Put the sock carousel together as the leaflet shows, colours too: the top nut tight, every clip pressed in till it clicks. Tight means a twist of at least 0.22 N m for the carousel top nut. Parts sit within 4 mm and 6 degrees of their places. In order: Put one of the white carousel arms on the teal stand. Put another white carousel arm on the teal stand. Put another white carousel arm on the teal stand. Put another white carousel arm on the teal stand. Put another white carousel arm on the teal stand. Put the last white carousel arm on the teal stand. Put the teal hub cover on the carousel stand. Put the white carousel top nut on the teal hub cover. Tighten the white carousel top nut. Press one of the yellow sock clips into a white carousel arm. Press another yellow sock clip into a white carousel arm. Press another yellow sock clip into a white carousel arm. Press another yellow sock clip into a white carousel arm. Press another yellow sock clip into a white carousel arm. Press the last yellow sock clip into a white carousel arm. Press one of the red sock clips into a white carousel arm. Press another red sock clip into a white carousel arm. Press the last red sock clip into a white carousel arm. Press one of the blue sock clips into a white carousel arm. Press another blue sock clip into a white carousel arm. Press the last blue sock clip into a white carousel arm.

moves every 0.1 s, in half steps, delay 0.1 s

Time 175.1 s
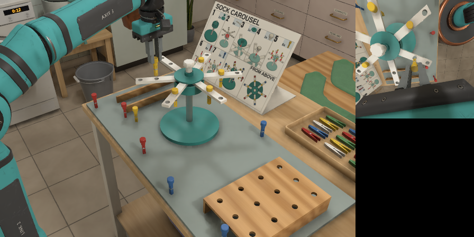C538 R480635494500600500424500435017

hold
hold
R499508496
R499518496
R499534496
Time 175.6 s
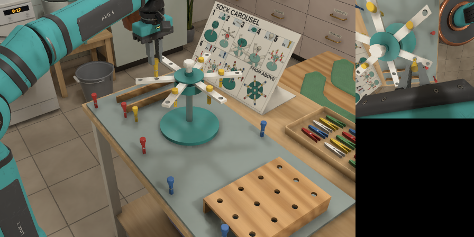C538 R480636494500600500424500435017

R499546498
R498552499
R498550499
R497544497
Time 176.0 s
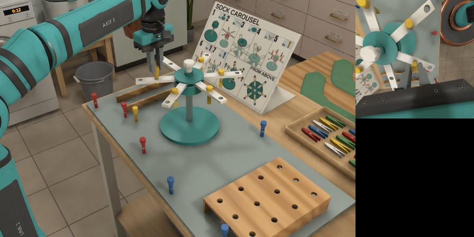C538 R480645494500600500424500435017

R499534496
R499526496
R499518498
R499514498
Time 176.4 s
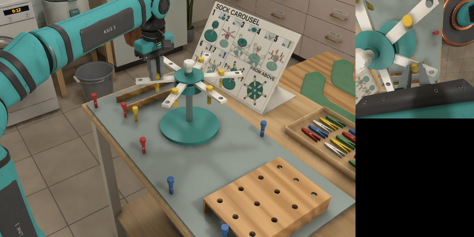C538 R480649494500600500424500435017

R499516498
hold
R499512498
R499504498
R499494498
